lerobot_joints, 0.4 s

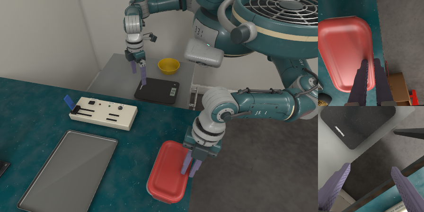R joints 79 34 -75 100 -98 100 -116, 348 -127 52, 0 0 -100, 0 100 0, 80. L joints 83 60 -75 85 77 -86 65, 432 335 83, 26 4 -96, -64 76 -14, 11. Torso joints 410. Camera 610 494 600, -33 -58 -74, -86 52 -2
{"right_j1.pos": 78.9, "right_j2.pos": 34.1, "right_j3.pos": -75.4, "right_j4.pos": 100.2, "right_j5.pos": -97.7, "right_j6.pos": 99.7, "right_j7.pos": -115.8, "right_grip.pos": 100, "left_j1.pos": 83.3, "left_j2.pos": 59.5, "left_j3.pos": -74.8, "left_j4.pos": 85.1, "left_j5.pos": 77.0, "left_j6.pos": -86.1, "left_j7.pos": 65.4, "left_grip.pos": 14, "t1.pos": 410.4}

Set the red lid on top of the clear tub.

{"right_j1.pos": 78.9, "right_j2.pos": 34.1, "right_j3.pos": -75.4, "right_j4.pos": 100.1, "right_j5.pos": -97.7, "right_j6.pos": 99.7, "right_j7.pos": -115.8, "right_grip.pos": 100, "left_j1.pos": 84.1, "left_j2.pos": 55.6, "left_j3.pos": -74.7, "left_j4.pos": 78.3, "left_j5.pos": 78.6, "left_j6.pos": -88.1, "left_j7.pos": 62.5, "left_grip.pos": 10, "t1.pos": 410.4}
